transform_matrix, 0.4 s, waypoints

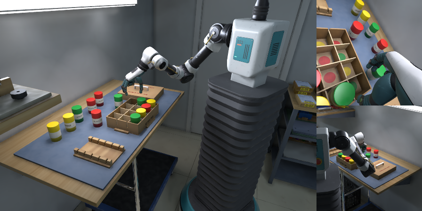R 443 -388 132, -1 -1 -100, 93 -38 0, 65, tips 15 7 124, 24 86 125, 6 87 126, -10 40 64, -22 40 58. Base. Camera 962 550 603, -53 -71 -46, -81 59 1
matrix: 0.375 0.927 -0.007 0.443 0.927 -0.375 -0.014 -0.388 -0.015 -0.002 -1.000 0.132; gripper: 0.065; thumb: 0.015 0.007 0.124; index: 0.024 0.086 0.125; middle: 0.006 0.087 0.126; ring: -0.010 0.040 0.064; little: -0.022 0.040 0.058
base: 0.000 0.000 0.000

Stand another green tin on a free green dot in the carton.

matrix: 0.357 0.934 0.001 0.501 0.934 -0.357 0.003 -0.475 0.004 0.000 -1.000 0.111; gripper: 0.064; thumb: 0.015 0.006 0.124; index: 0.024 0.087 0.125; ring: -0.010 0.040 0.066; little: -0.021 0.040 0.059
